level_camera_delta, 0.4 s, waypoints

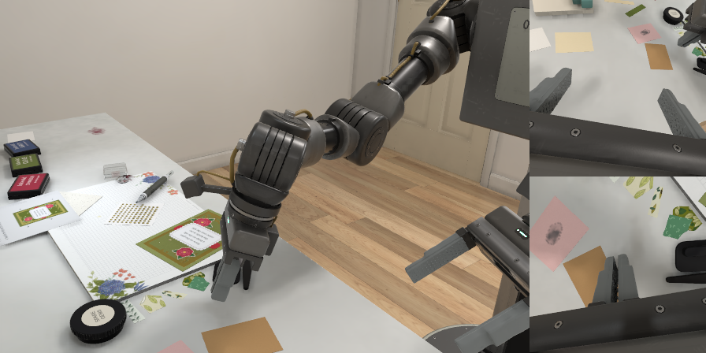R -61 422 561, -35 94 -7, -13 3 99, 4. L 190 332 419, -82 56 -12, -14 0 99, 110. Camera 473, 0 40 91, 100 0 0

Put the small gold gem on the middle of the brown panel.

R518506470500484506502 L501500499
